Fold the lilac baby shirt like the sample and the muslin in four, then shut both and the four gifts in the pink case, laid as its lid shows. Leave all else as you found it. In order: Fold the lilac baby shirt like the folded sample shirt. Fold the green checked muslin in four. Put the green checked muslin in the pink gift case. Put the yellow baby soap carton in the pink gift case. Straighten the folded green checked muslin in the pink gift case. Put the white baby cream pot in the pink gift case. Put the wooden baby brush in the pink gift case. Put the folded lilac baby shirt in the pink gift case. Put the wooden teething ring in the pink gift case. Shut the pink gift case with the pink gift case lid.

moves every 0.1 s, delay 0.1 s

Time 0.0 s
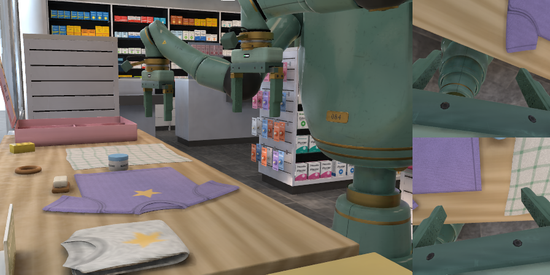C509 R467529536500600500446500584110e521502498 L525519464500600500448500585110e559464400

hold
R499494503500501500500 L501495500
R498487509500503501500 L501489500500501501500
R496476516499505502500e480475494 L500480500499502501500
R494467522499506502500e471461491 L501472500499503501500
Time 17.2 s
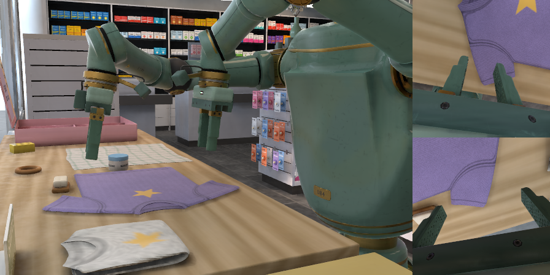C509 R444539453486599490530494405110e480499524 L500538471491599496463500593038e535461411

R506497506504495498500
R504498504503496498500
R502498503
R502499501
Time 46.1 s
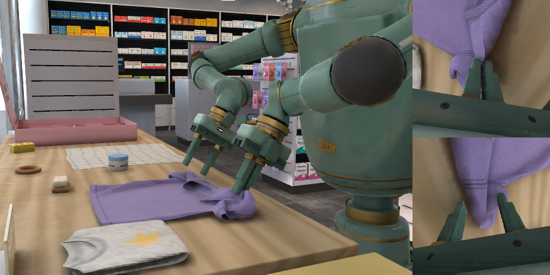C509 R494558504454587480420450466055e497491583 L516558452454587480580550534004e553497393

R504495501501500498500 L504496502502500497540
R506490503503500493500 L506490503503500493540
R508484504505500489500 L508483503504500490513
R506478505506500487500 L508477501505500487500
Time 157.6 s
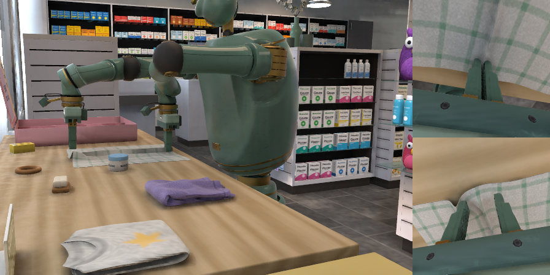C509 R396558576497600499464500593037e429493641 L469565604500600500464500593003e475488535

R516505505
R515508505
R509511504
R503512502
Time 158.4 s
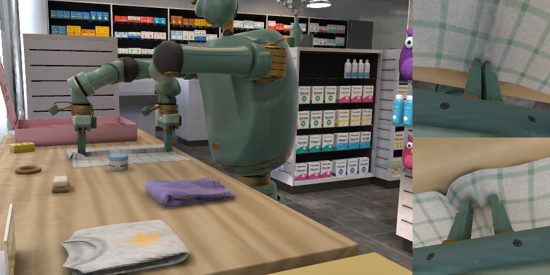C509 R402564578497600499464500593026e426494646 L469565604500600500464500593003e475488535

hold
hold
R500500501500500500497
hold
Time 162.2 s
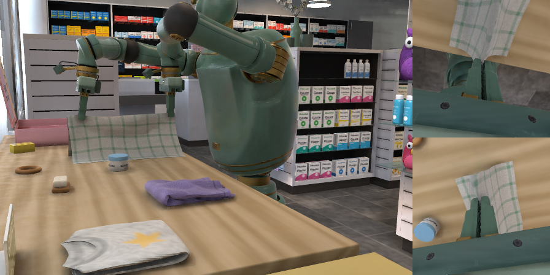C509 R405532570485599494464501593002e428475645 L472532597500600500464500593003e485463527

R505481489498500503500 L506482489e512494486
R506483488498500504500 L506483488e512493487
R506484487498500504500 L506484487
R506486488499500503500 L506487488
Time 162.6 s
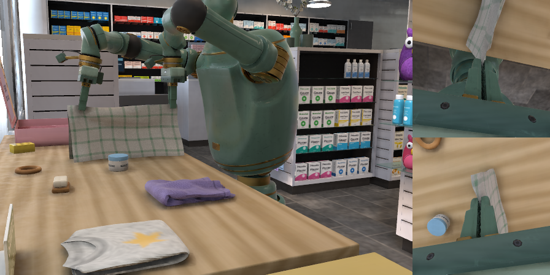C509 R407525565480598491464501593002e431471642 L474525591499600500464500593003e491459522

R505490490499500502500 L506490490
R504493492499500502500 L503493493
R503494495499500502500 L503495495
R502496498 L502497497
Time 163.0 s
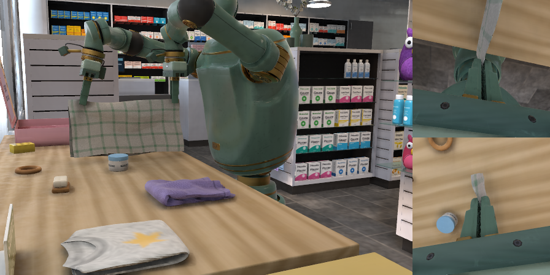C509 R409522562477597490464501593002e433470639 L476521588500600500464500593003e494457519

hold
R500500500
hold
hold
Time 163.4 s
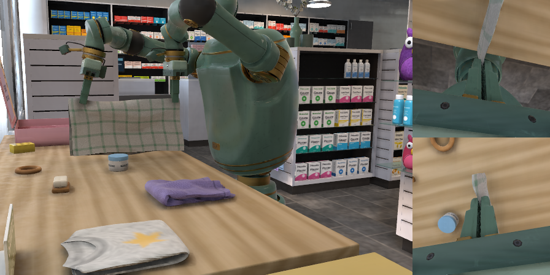C509 R409522561477597490464501593002e433470639 L476521588500600499464500593003e494457518

hold
hold
hold
hold
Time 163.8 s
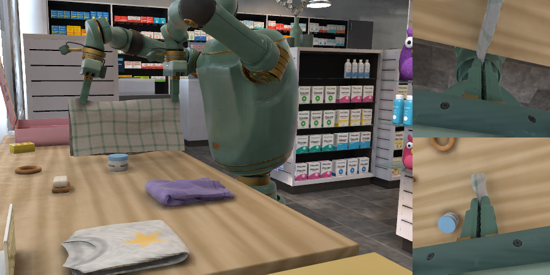C509 R409522561477597490464501593002e433470639 L476521588500600499464500593003e494457518

hold
hold
hold
hold
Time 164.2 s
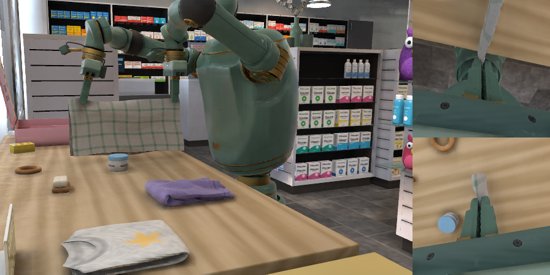C509 R409522561477597490464501593002e433470639 L476521588500600499464500593003e494457518

hold
hold
hold
hold
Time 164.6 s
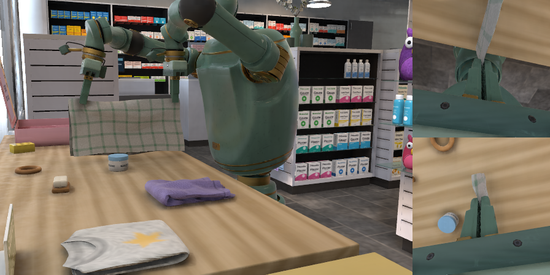C509 R409522561477597490464501593002e433470639 L476521588500600499464500593003e494457518

hold
hold
hold
R500501501 L500501502
R499503503 L499503503
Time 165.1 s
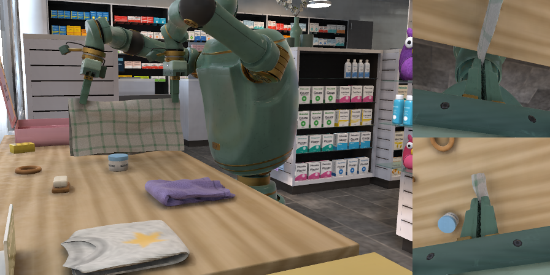C509 R409522561477597490464501593002e433470639 L476521588500600499464500593003e494457518

R498505505 L499505505
R498506506 L498507506
R497509509500500499500 L497510509
R496511511 L496511511
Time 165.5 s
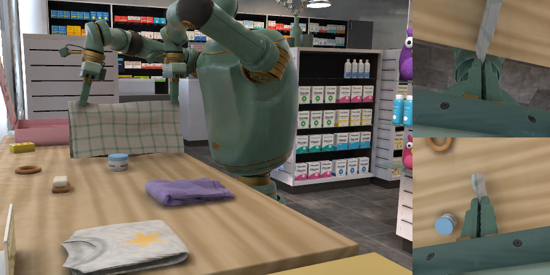C509 R408524563477597490464501593002e431470641 L475523589500600499464501593003e492458520

R495513512500500499500 L495512513
R495513513500500499500 L495513513
R495513514500500498500 L495514514
R494513515499500498500 L494514515500500500500
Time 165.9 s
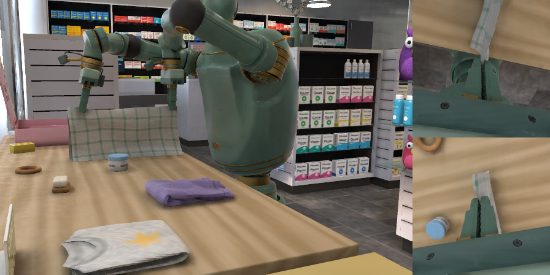C509 R406529568479597490464502593002e428473646 L473529594500600499464501593003e487461525

R493514516499500498500 L494514515e486513516
R494514516499500498500e493506517 L494514516499500500500
R494515516499499498500e493507516 L494514516
R494514516498499497500e494507519 L494514516499500500500
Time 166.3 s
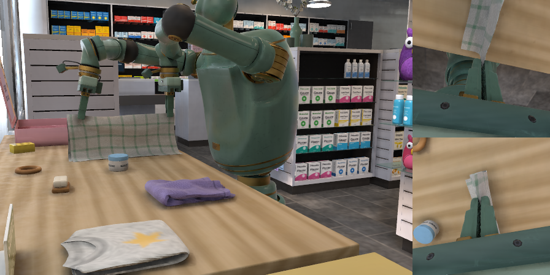C509 R403535574482598489464504593002e425477652 L470535600501600498464502593003e482465531

R494516516498500497500e494511518 L494515515499500499500
R493516516498500497500 L494516516499500499500
R493517516498500497500 L494517516499500500500
R493517516497500496500 L494517516498500500500
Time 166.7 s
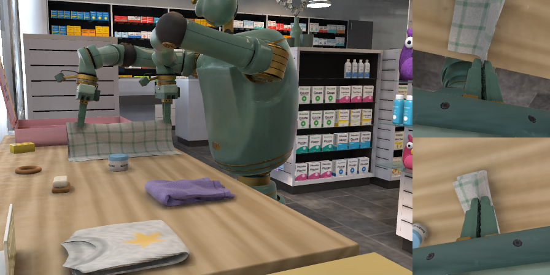C509 R400543582487598486463508593002e422482662 L467542608502600496464504593003e476471541

R494517516497499496500 L494517516498500499500
R494517517497499496500 L493517516498500499500
R493517516497500496500 L493517516498500500500
R493517516496500496500 L494516516498500500500
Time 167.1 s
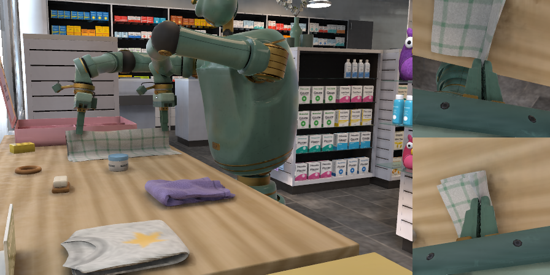C509 R397550588493598482463515592002e421488669 L464550615503600493464508593003e472475551

R494515516496499496500 L494515516498500499500
R494515516496499496500 L494515516
R494514516496500496500 L494515515498501499500
R494513515496500497500 L494513514498500500500
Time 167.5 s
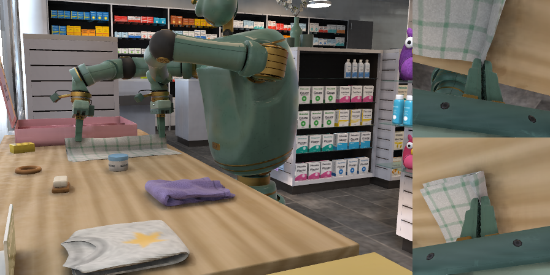C509 R394557595499597476464522591002e420494677 L461557621505599490464511593003e470480560

R495512513496499497500 L495511513498500500500
R496510511496499497500 L497509511498500500500
R497506508497500498500 L497507508
R498504506498500499500 L498505506499500500500
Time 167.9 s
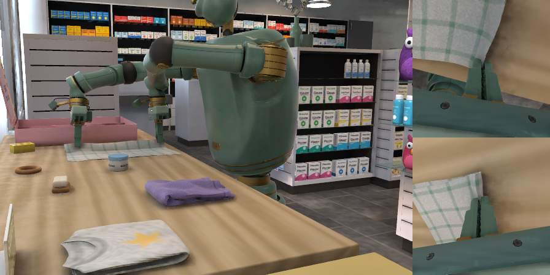C509 R392562600504596471464529589002e421498682 L459561626506599487464514592003e470483567

R499502503
hold
hold
hold
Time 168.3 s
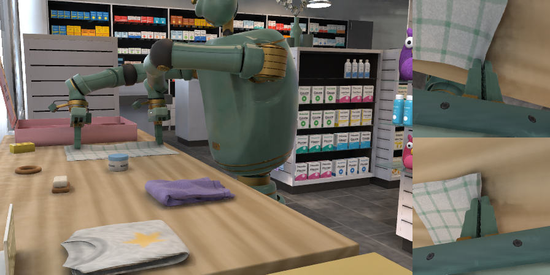C509 R392563601504595469464530589002e421499683 L458562627506599486464515592003e469484568

R501499500500500500514 L500499501500500500513
R500498501500500500530 L500499501500500500529
R500497502501500500500 L500497502e500503499
R499495503502500501504 L499495503501500500504e500501498
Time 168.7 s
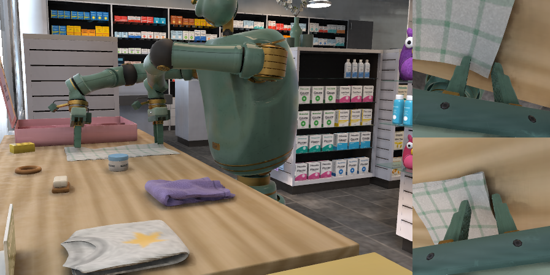C509 R391562602504595470465530589032e421498683 L458562628506599486464515592032e469484568

R500491502504500502500 L499491503502500501500e500497497
R500485502505500502500 L499486503503500501500
R500479502505498502500 L500480502503502501500
R501476502506495502504 L500477500504504501504
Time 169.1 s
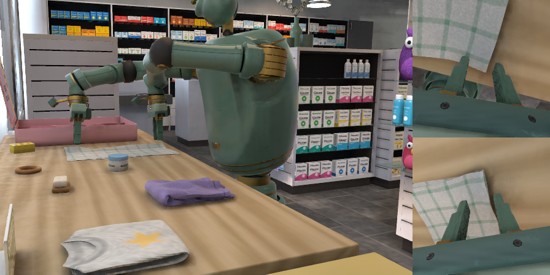C509 R391558602502597475464524590036e421495682 L458558629505599490464512593036e470483567

R503474504506490502500 L499473493504508502500
R505474506506485502500 L499471486505513502500
R506477507505483502500 L498476479504516501500
R507482508503482502500 L498484475503517501500
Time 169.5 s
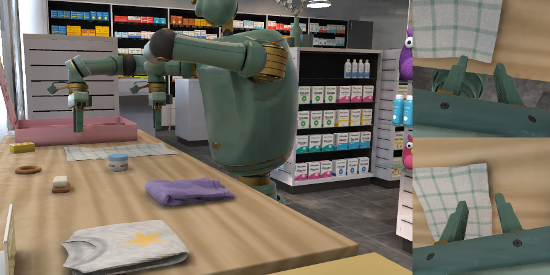C509 R392546605502599484446515583040e420488681 L457545624501600496481504598040e471477556

R508487509502481502500 L497489472502518501500
R507488509502481502503 L497490472502518501503
R508489509502481502500 L497491471502518500500e508508467
R509490509501482502500 L497491471501518500500e509510468
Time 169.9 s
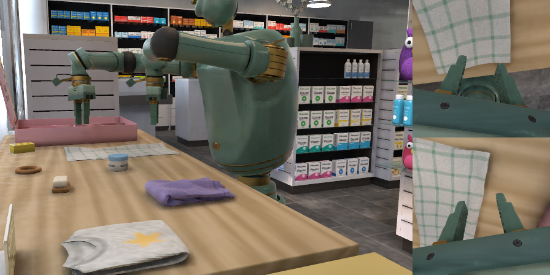C509 R395541609503599487425511565043e421486684 L456541612499600500507500600043e474478542

R509491508501482502500 L497492472501518501500
R510491508501482502500 L497492473501518501500
R512492506501481501500 L496492473501518501500
R512492506501481501500 L494492474501517501500
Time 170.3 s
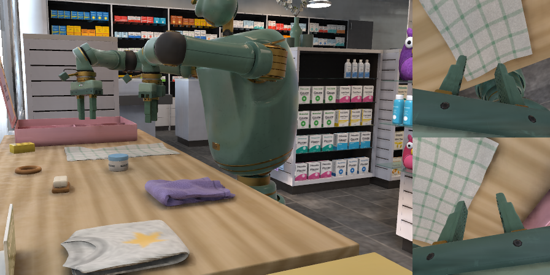C509 R399538611503599489412508546043e421485686 L454538602498600503530498595043e477481532

R513493506501481502500 L493494477501517501500
R515494505500482502500 L492495479501518501500
R516494504500482502500 L490495480500518501500
R517495503500482502500 L489495481500518502500
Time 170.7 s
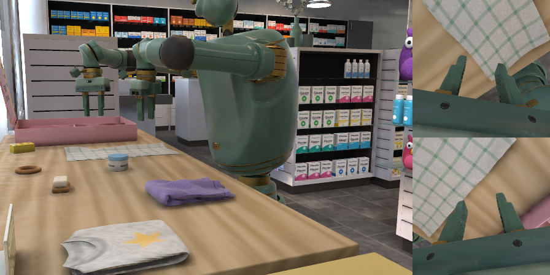C509 R404536614504599490402505520043e421485689 L451536592497600506554497584043e482485524

R518496502500481502500 L488496482500518502500
R519496501500481501500 L488496482500518502500e505513492
R519496501500482501500 L488496483500518502500
R519497501500482502500 L488497483500518502500
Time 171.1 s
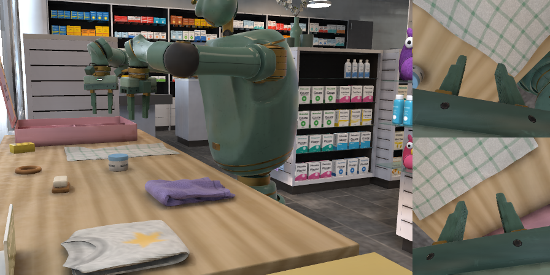C509 R413534614504600491401503489043e422485692 L445534583496600507577498564043e485490519

R520497502499482502500 L488496484500517502500
R520497502499482501500 L488496484501517502500
R516497501500485501500 L490497486500514501500
R511498500500489501500 L494498490500510501500
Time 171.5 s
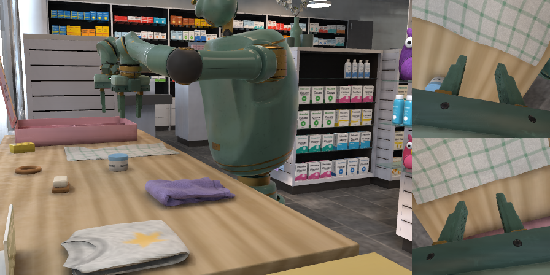C509 R420533615504599491406500465043e422486693 L440533577496600509590499544043e487493517

R506498500500494500500 L497499495500505501500
hold
hold
hold
R501507500 L500506503500501500500
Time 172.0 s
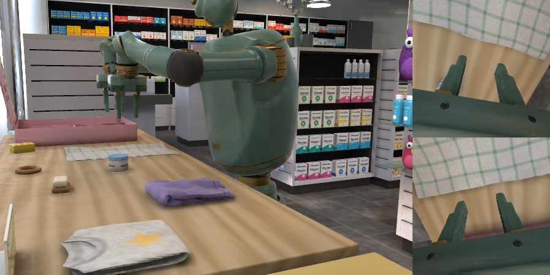C509 R422532615504599491408500460043e422486693 L439532575496599509592500540043e487494516

R502516499 L499515506499501500500
R502526497501501501500 L497525509499502500500
R502532496501501501497 L496531510499502500497
R502535496501501500500 L497534511499502500500e497528512
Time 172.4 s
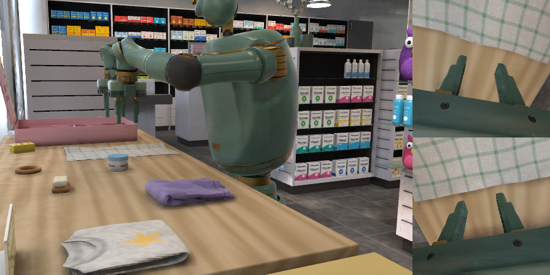C509 R422539615504600491408500461043e422490692 L438538578496600509592500538043e486498518

R503536497500501500500 L497535512499502500500
R503536497500501501500 L497535511
R503535497 L497534509500501501500
R502528497 L498528505500501501500
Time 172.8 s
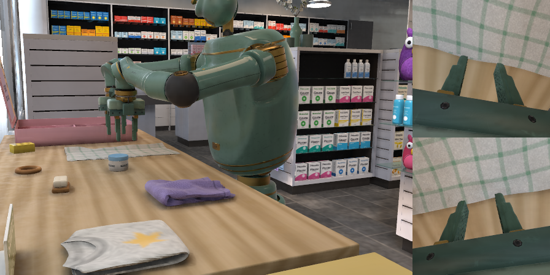C509 R423556613503600492408500462040e422501690 L436555583497600507593500536040e485512524

R501520498 L499521504
R501513499 L500514502
R501509500 L501510501
R500507500 L501506500
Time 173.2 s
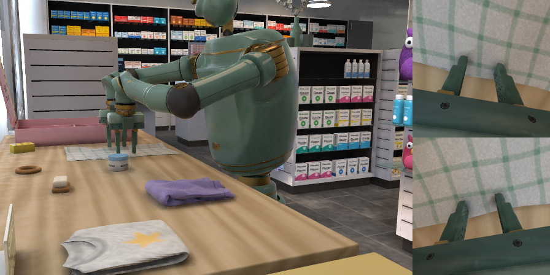C509 R424564612503600492408500462040e423505689 L436563584497600508594500535040e486516526

R500505500 L501504500
R501503500501500500500 L500504500
hold
R500503500
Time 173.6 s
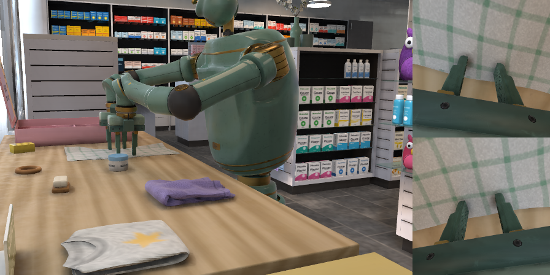C509 R424565612503600492408500462040e423506689 L436564584496600507594501535040e486517526

hold
R500503500499500500492 L501504500500500500493
L501503500
R500503500500500500490 L500503499500500500490
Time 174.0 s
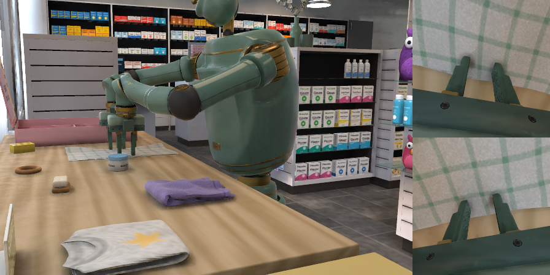C509 R424565612503600492408500462033e423506689 L436564584497600508594500535033e486517526

hold
R500503500500500500497
hold
R501503501
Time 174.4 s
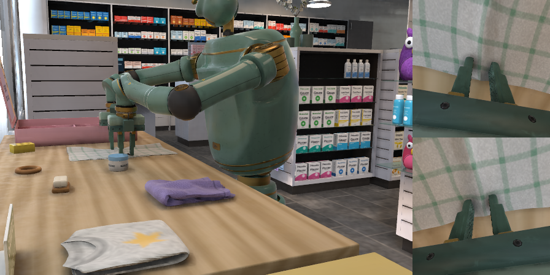C509 R424565612503600492408500462023e423506689 L436564584497600508594500535024e486517526

hold
hold
R500503500500500500493 L500502499
R500503500500500500490 L500500499499500500503
R501502500500500499493 L500495499
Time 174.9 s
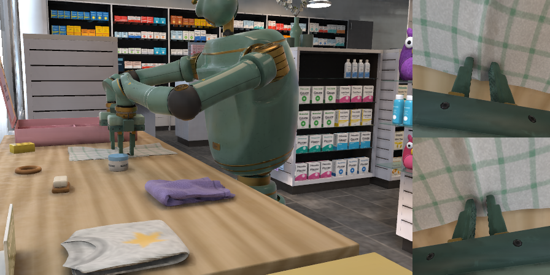C509 R423565612502600492408499462014e423506689 L436564584497600508594500535024e486517526

R501502501501500499493 L500489500500500500515
R501501501500500500495 L500483500
R501501501500500500500 L500482500500500500504
L500484500
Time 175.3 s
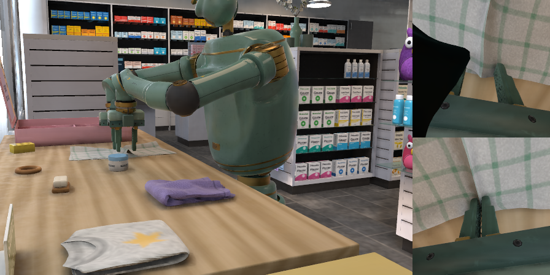C509 R423565612503600492408500462004e423505689 L436559584497600507594500535044e485514526

R501500500 L501489501
L501494500
hold
L500499500
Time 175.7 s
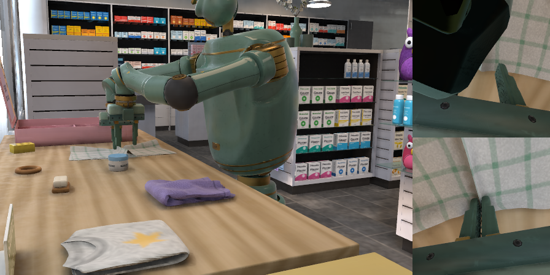C509 R424565612503600492408500462004e423505689 L436555584497600507594500535044e484510525

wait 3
R501498501
R501494501
R500490500
R500488499
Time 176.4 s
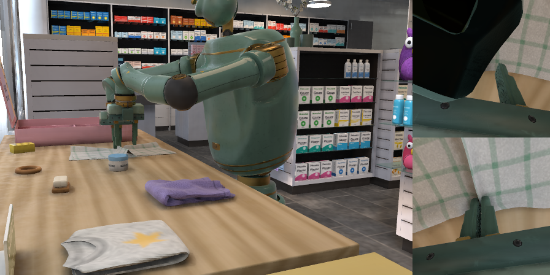C509 R424563612503600493408500462003e423504689 L436555584497600507594500535044e484510525

R501487499
R501486499
R501486499500500500495
R502488499
